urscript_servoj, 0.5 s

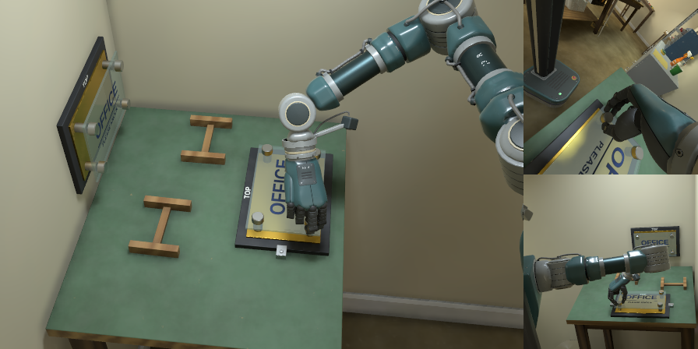R joints 64 95 -91 104 127 -62 -99, 321 -379 911, 0 0 -100, 2 100 0, 18, tips 14 29 124, 24 62 125, 6 62 125, -10 40 65, -21 40 59. Torso joints 750. Base. Camera 597 399 1919, -15 -67 -73, -98 21 1
servoj([1.1163, 1.6660, -1.5925, 1.8138, 2.2135, -1.0886, -1.7246])
rq_move(207)
set_thumb([0.014, 0.029, 0.124])
set_index([0.024, 0.062, 0.125])
set_middle([0.006, 0.062, 0.125])
set_ring([-0.010, 0.040, 0.065])
set_little([-0.021, 0.040, 0.059])
set_torso([0.750])
set_base([0.000, 0.000, 0.0000])

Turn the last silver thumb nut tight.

servoj([1.0079, 1.8712, -1.6379, 2.0773, 2.0049, -0.4337, -0.8996])
rq_move(249)
set_thumb([0.017, 0.048, 0.120])
set_index([0.022, 0.053, 0.123])
set_middle([0.006, 0.055, 0.122])
set_ring([-0.010, 0.040, 0.059])
set_little([-0.021, 0.041, 0.055])
set_torso([0.751])
set_base([0.000, 0.000, -0.0001])
